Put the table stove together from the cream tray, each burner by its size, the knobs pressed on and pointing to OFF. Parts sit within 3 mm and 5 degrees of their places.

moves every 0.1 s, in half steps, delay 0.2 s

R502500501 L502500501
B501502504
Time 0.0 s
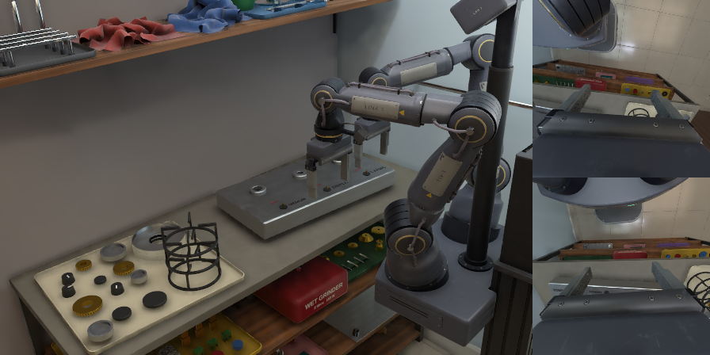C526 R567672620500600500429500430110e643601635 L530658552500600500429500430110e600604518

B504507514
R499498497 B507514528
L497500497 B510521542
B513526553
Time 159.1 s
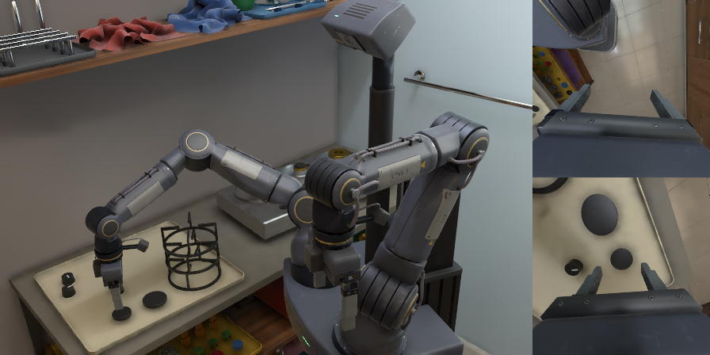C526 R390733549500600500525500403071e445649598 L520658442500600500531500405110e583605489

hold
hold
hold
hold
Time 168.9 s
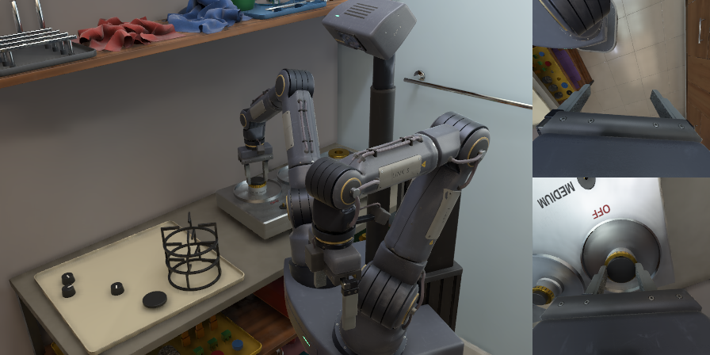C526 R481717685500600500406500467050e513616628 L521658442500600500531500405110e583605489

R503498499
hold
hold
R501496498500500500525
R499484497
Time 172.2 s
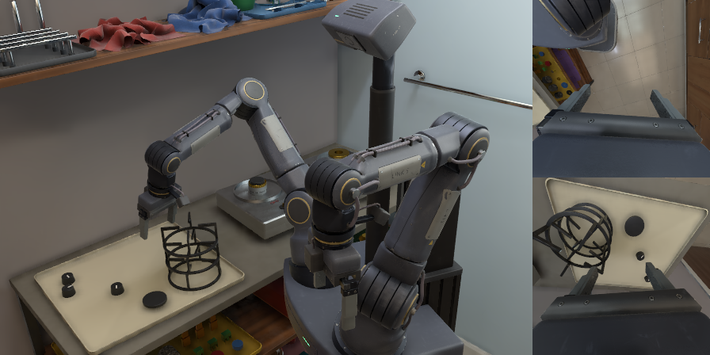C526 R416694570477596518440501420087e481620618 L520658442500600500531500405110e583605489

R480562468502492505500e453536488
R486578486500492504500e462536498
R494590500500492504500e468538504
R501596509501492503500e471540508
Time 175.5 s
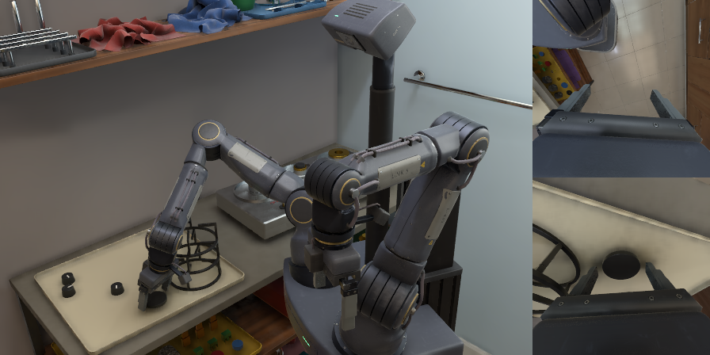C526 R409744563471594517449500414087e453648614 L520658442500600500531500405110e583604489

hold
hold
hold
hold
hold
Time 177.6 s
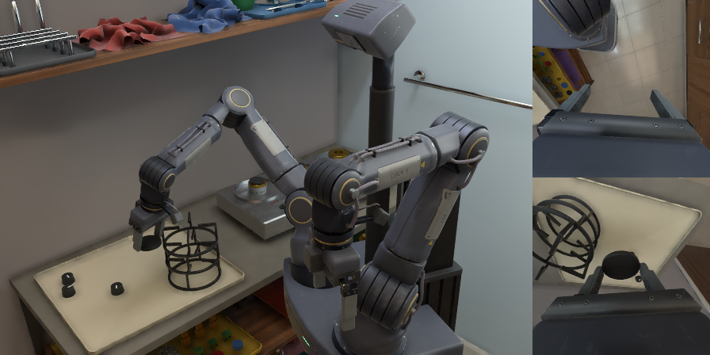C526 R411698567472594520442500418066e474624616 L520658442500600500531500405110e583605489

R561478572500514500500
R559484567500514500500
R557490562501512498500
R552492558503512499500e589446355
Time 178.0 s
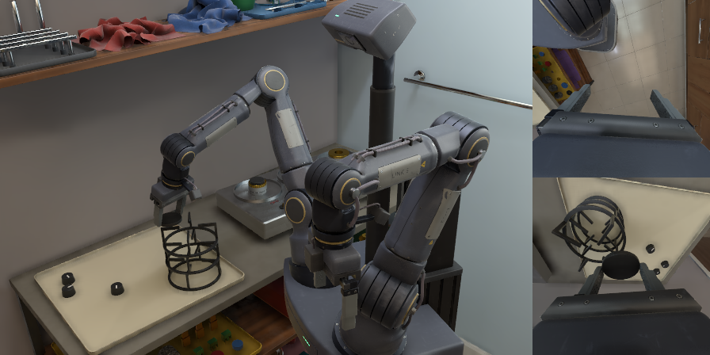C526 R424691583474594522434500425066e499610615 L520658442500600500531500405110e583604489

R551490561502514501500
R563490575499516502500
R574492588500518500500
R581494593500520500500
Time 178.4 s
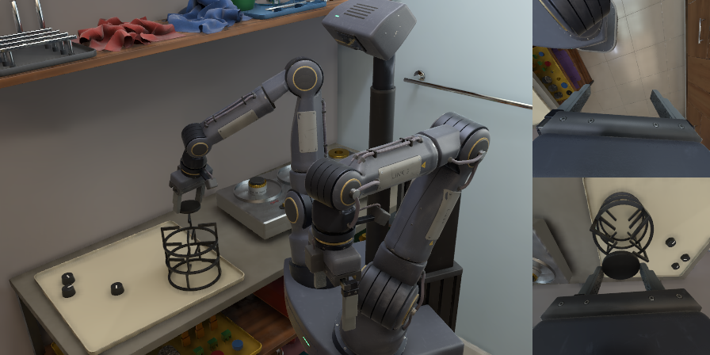C526 R436689597477594525427500431066e519598588 L521658442500600500531500405110e583605489

R583498598500522500500
R584500596501524498500
R582502596503524499500
R582504596503522499500
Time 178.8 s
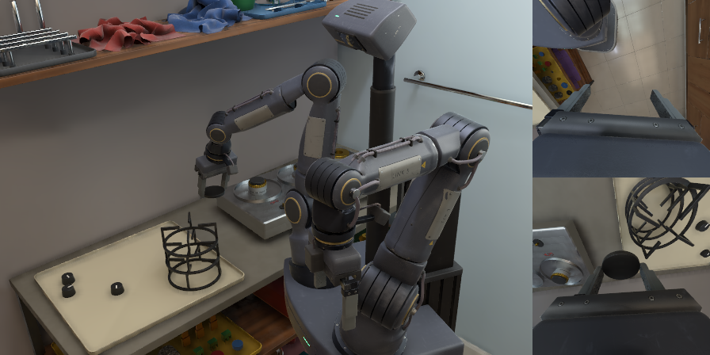C526 R453688617480594527418499443066e530598576 L521658442500600500531500405110e582605489

R581506593501522498500
R580508595501524498500e478496506
R582510596501524498500e472496517
R582510596501522498500e470496531
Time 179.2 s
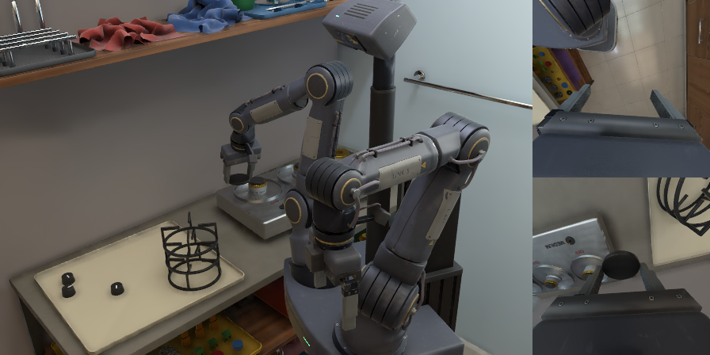C526 R471689638485594531409499458066e531598573 L521658442500600500531500405110e583605489

R584512596501522498500e468498541
R583514598501524498500
R581514598501522498500
R580516595501522498500
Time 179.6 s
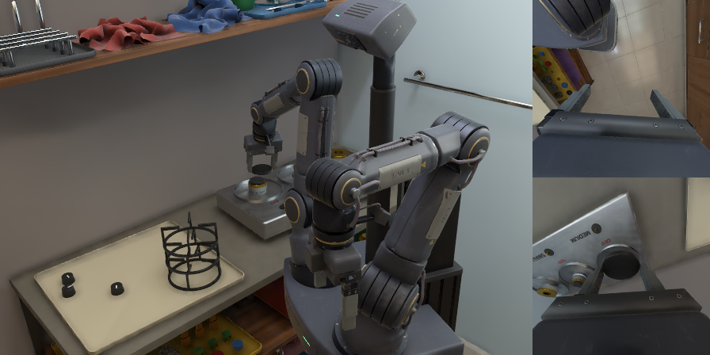C526 R488692658490594532404499473066e525598579 L521658442500600500531500405110e583604489

R581518593501522498500
R580518595501520498500
R582520596501520498500
R580522595501520498500
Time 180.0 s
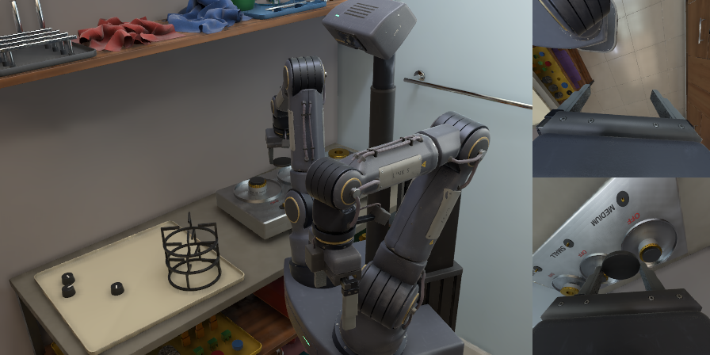C526 R506696679496594534401499490066e517599593 L521658442500600500531500405110e583604489

R580522595501520498500
R577520592501518498500
R578522590500516500500e494562595
R578522590502516501500
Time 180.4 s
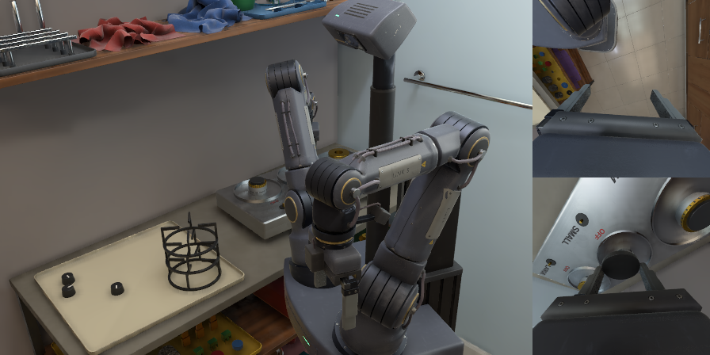C526 R523700700502594534400500505066e506608613 L521658442500600500531500405110e583604489

R578522590502514501500
R571520585500512500500
R564516576500512500500
R557514566
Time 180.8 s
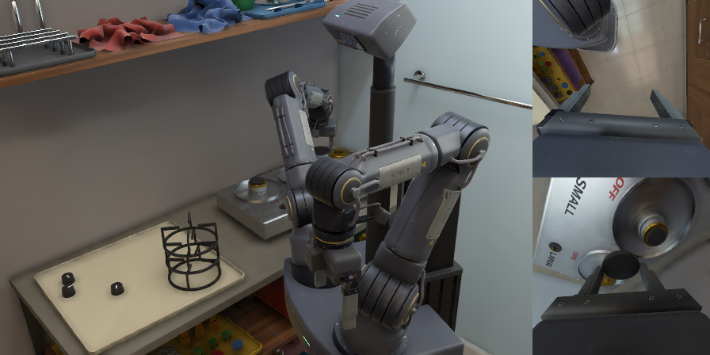C526 R541705720505594534401500517066e507623634 L521658442500600500531500405110e583605489

R550514559500504500500
R540514546
R529512535
R520512521
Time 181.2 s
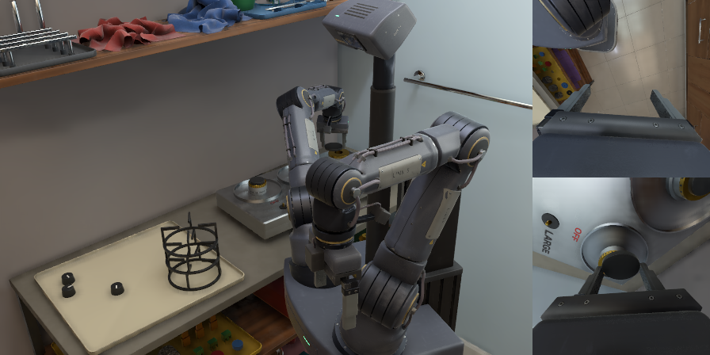C526 R554709736507594533403500522066e515638647 L521658442500600500531500405110e582605489

R511512511
R503506503
hold
hold
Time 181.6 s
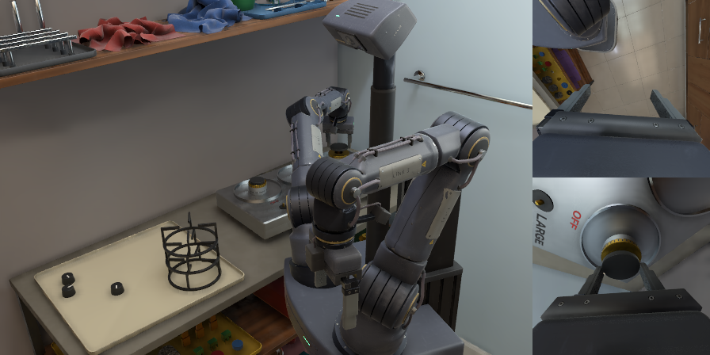C526 R559712742508594533403500523066e521647652 L521658442500600500531500405110e582605489

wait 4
R497494497
hold
hold
hold
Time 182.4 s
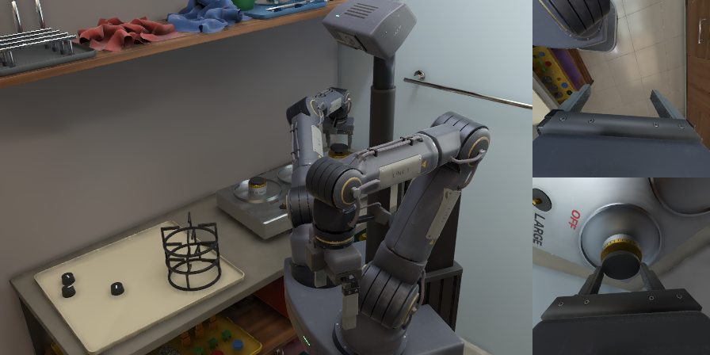C526 R558713742508594533403500523066e521647652 L521658442500600500531500405110e583605489

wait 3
R499498497
R499502497
R499506497
R499506497
R500506496
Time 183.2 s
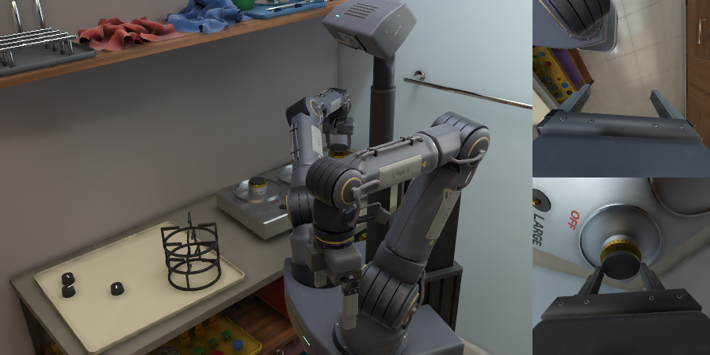C526 R558713742508594533403500523066e521647652 L521658442500600500531500405110e583605489

R500508496
R499508497
R500506500
R500502500
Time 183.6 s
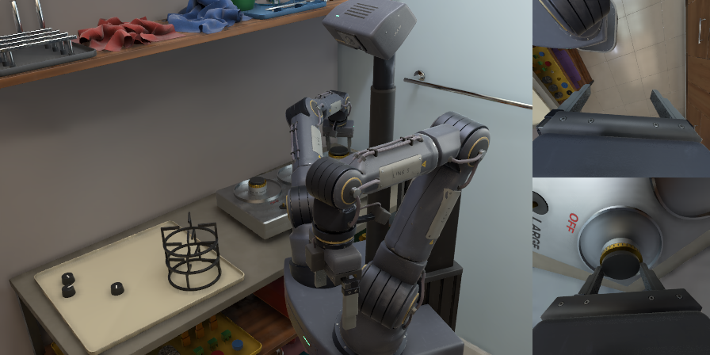C526 R558716741508594533403500523066e521647652 L521658442500600500531500405110e583605489

hold
hold
R499498497502500501512
hold
R499498497500500500500
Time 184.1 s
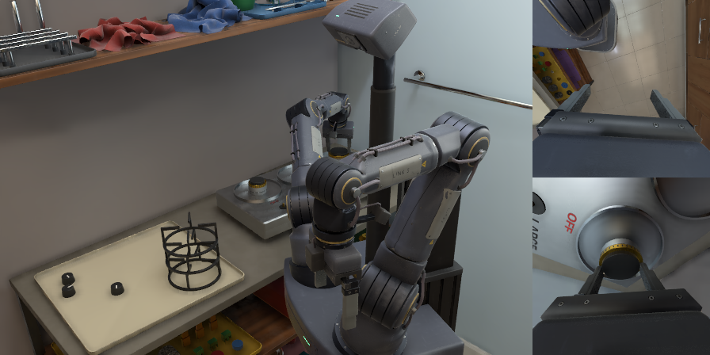C526 R558717742508594533403500523066e521648652 L521658442500600500531500405110e583605489

hold
hold
hold
hold
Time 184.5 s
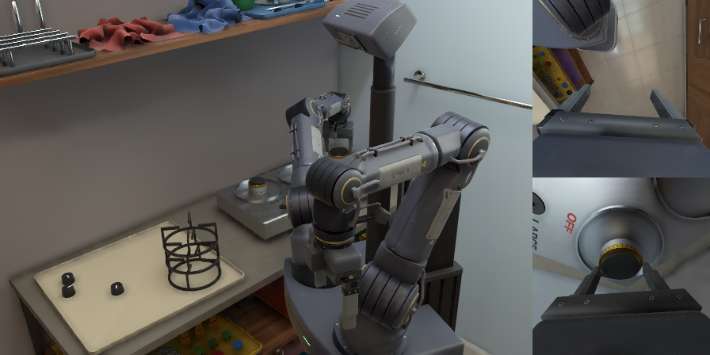C526 R558717742508594533403500523078e521648652 L521658442500600500531500405110e583605489

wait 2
R500482496500500500460
R497468492500500500460
R483466478500496500460
R469474459500492500500
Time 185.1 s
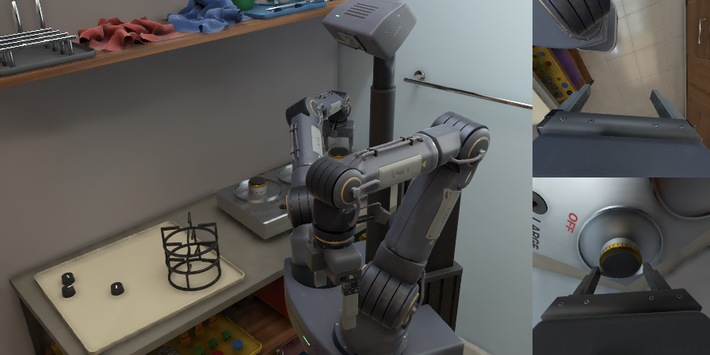C526 R558714741507594533403500523078e521647652 L521658442500600500531500405110e583605489

R454476438500486500500
R441478422498480499460e450420443
R434478413498474499469e457420435
R433480410498470499500
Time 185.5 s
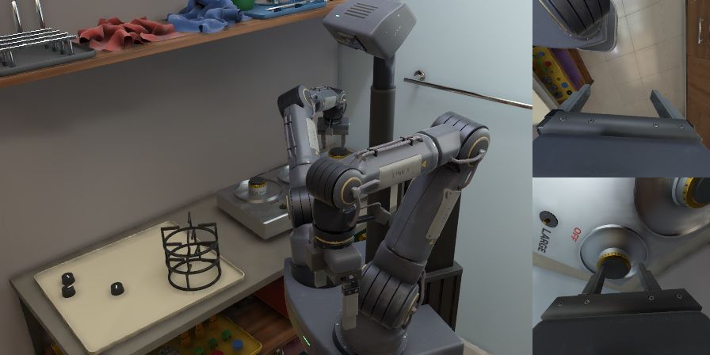C526 R550709732505594534401500515051e515636646 L521658442500600500531500405110e583605489

R431480410497468501500
R430478411496466500500
R436478414496464499500
R436478414498464499500
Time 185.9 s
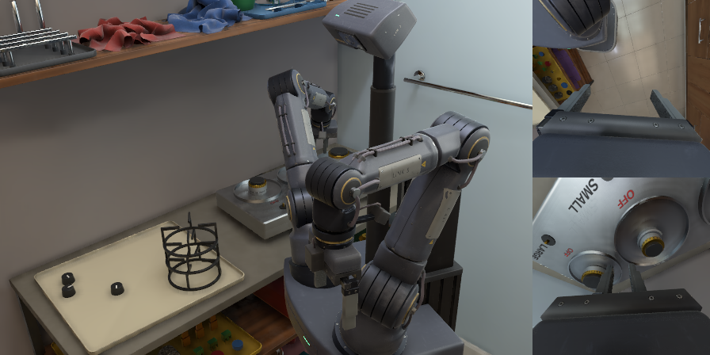C526 R535705712497594533400500492027e508619630 L521658442500600500531500405110e583604489

R435480415496464500500
R439480417496464500500
R440480420496464499500
R440482420498464499500
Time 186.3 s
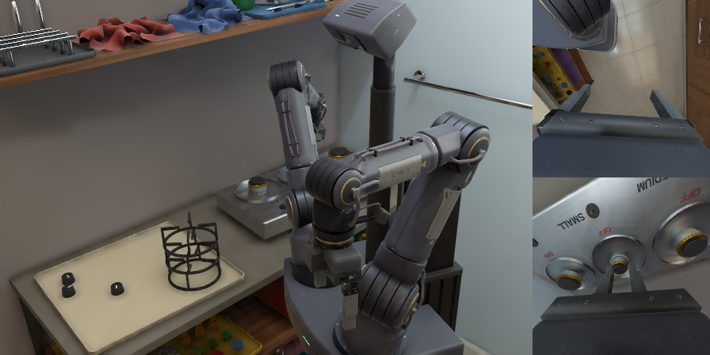C526 R521700694489595529406500465027e508607613 L521658442500600500531500405110e583604489

R442484420498464499500
R443484423496462499500
R441486422496462499500
R442488420498464499500
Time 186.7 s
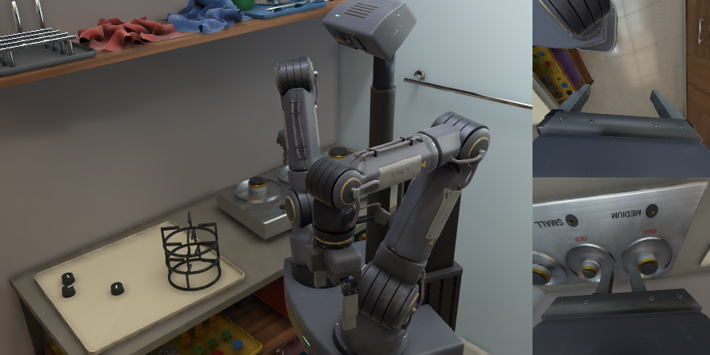C526 R508697676483595525420501440027e513601597 L521658442500600500531500405110e583604489

R442488420498464499500
R442490420496464499500
R440492420498464499500e522498455
R439494417498464499500
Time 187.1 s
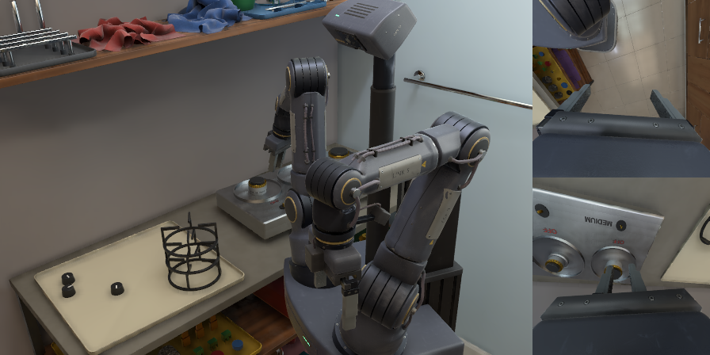C526 R495694659478596517440501420027e519598584 L521658442500600500531500405110e583604489

R439496415498462499500
R437496414498462499500
R436496412499464497500
R436498412498466499500
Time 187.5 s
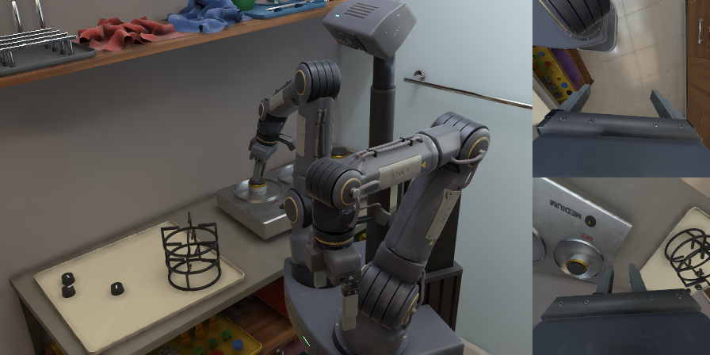C526 R481693641475596510465500406027e525598575 L521658442500600500531500405110e583604489

R436500414498468499500e515502495
R433502410498468499500e508502501
R435502411498470499500
R439502415498474499500
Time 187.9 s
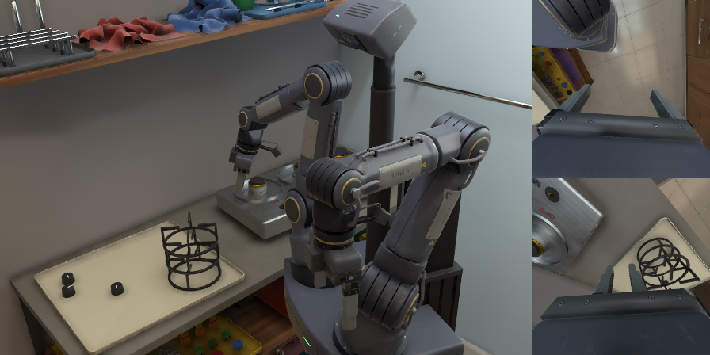C526 R467693621475597503490501401027e531598572 L521658442500600500531500405110e583604489

R445504424498480499500
R451506435500486500500
R458510449499492502500
R469512459
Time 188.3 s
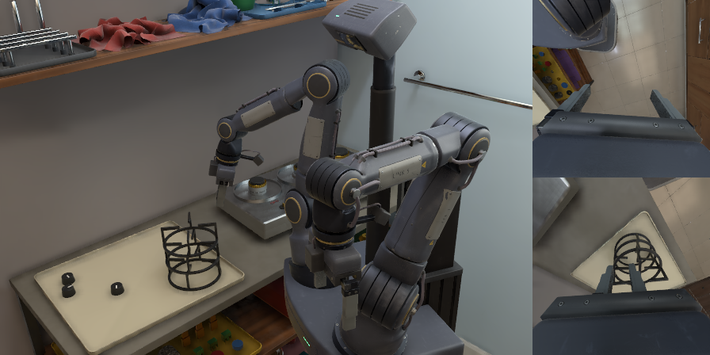C526 R455694604476597499508500400027e531598575 L521658442500600500531500405110e583605489

R480512475
R489514485
R494508493
hold
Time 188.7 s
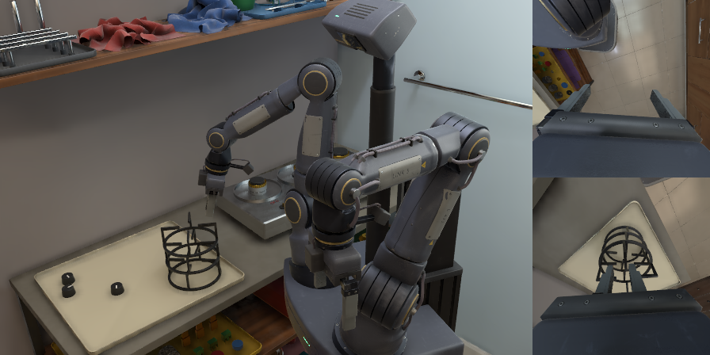C526 R449697596476597498510500401027e527598579 L521658442500600500531500405110e583605489

hold
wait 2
R502500501
R503502503
hold
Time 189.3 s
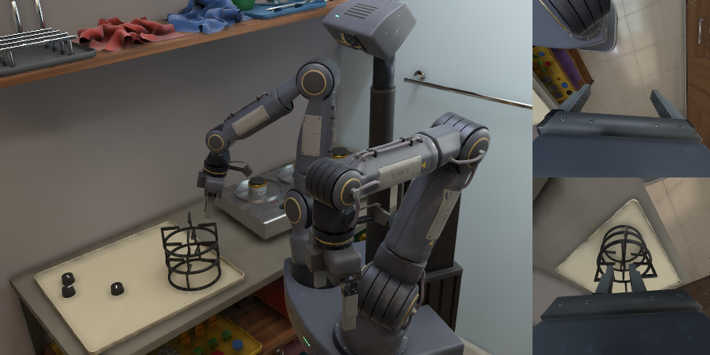C526 R448697595476597498510500400027e526598581 L521658442500600500531500405110e583605489

hold
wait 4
R509504495
R515510491
R510520491
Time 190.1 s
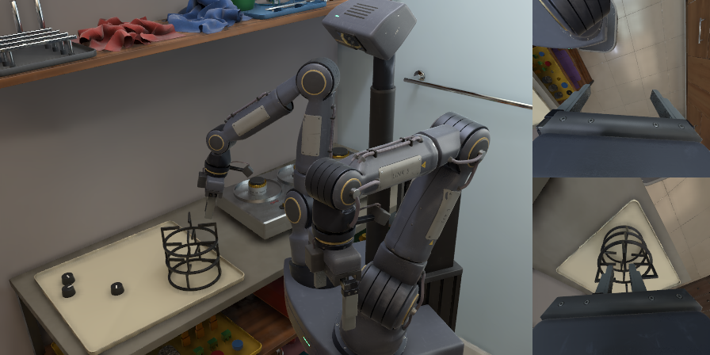C526 R448698596476597498510500400027e526598581 L521658442500600500531500405110e583605489

R503532497
R500538500e472498521
R500538500e472500521
R500524500
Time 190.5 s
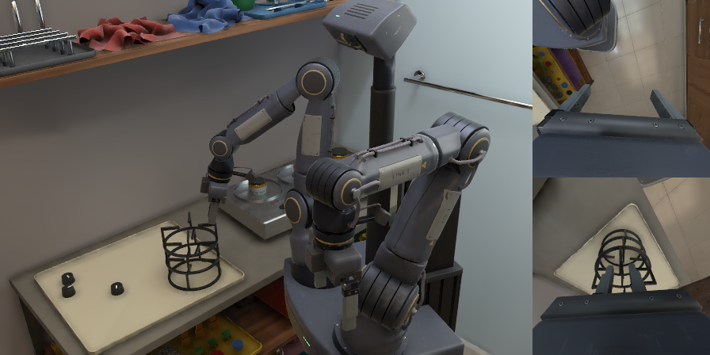C526 R450702594476597498510500401027e525598582 L521658442500600500531500405110e583605489

R502512501
hold
hold
R500498500500500500473
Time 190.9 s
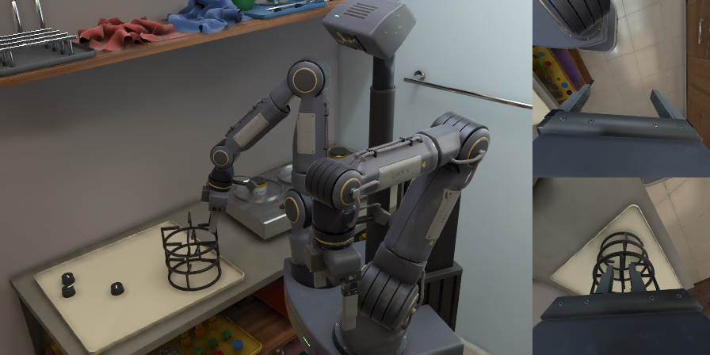C526 R450708594476597498510500400027e521598585 L521658442500600500531500405110e583605489

hold
hold
hold
hold
hold
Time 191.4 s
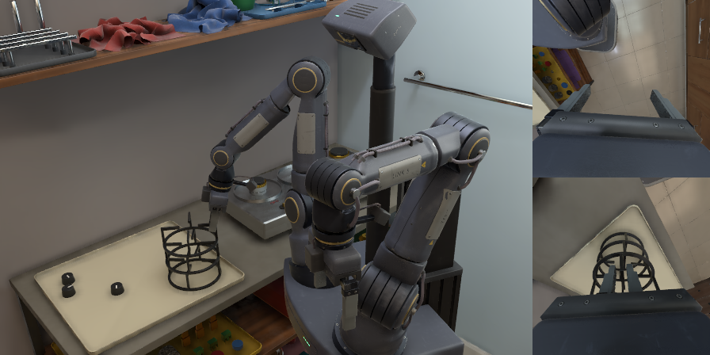C526 R450708594476597498510500400011e521598585 L521658442500600500531500405110e583605489

hold
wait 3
R502484501
R507468505
R518460520500502500500
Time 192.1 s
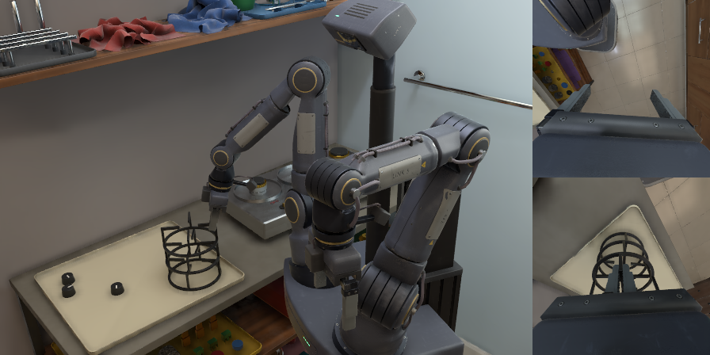C526 R450708594476597497510500401006e521598585 L521658442500600500531500405110e583605489

R533462537500506500500
R548468556501510503500
R563474573501512503500
R571478580500514500500e519502463
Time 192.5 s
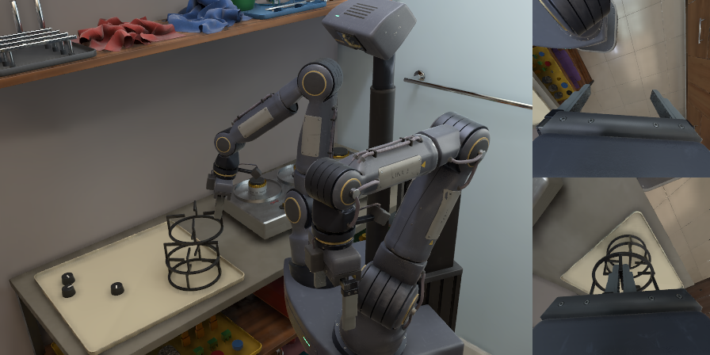C526 R456700600477597498507500400006e527598579 L521658442500600500531500405110e583605489

R569480580501516498500e506502470
R569482580503518499500e499502480
R573482581501518498500e496500490
R574480584500520500500e487498499
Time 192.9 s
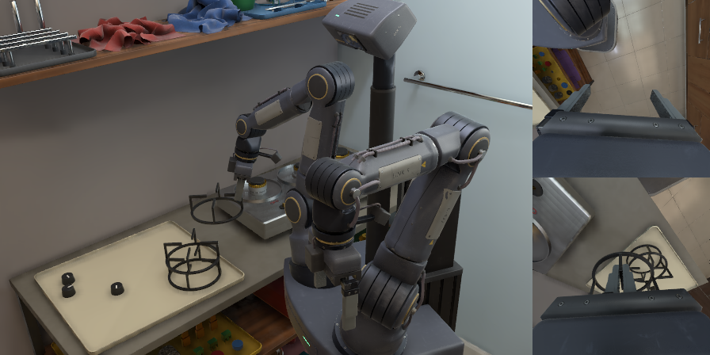C526 R470696617477597500496499400006e532598571 L521658442500600500531500405110e583604489

R572482583500520500500e482498508
R571484585503520499500
R573484586501522498500
R574484584501522498500
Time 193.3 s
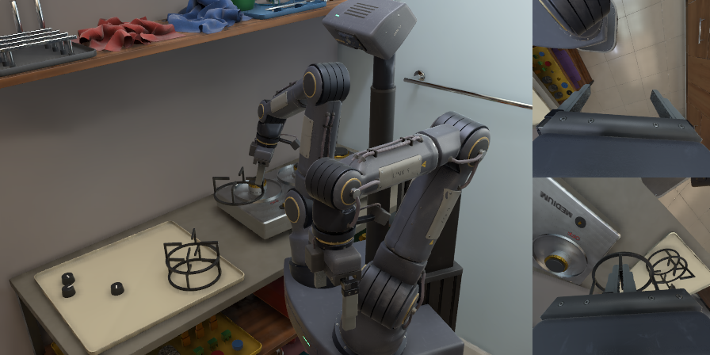C526 R486692635478597503482499402006e530598571 L521658442500600500531500405110e583604489

R571486580501522498500
R572488583501522498500
R572490583501522498500
R571490580503522499500
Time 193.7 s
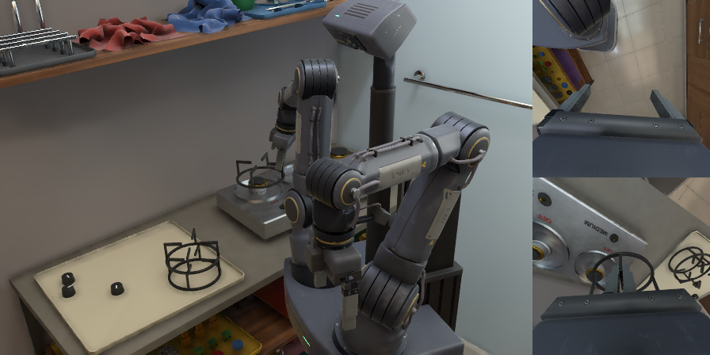C526 R502689653480598506466499406006e525598578 L521658442500600500531500405110e583604489

R571490580503522499500
R571492580500522500500
R571496580500522500500
R573498581501522498500
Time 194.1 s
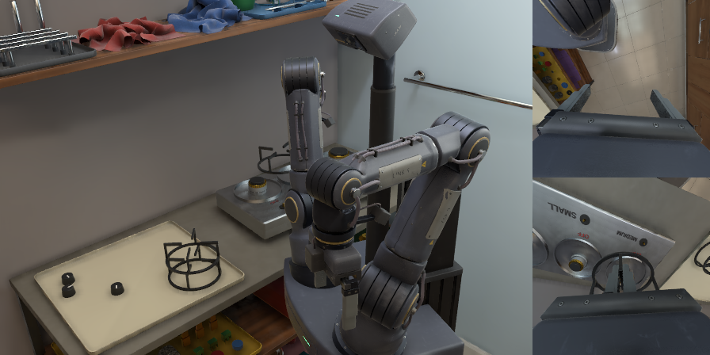C526 R518688671483598509451500413006e516599592 L521658442500600500531500405110e583604489

R573498581501522498500e472546596
R572500579501520498500
R573502577500520500500
R572504579502520501500
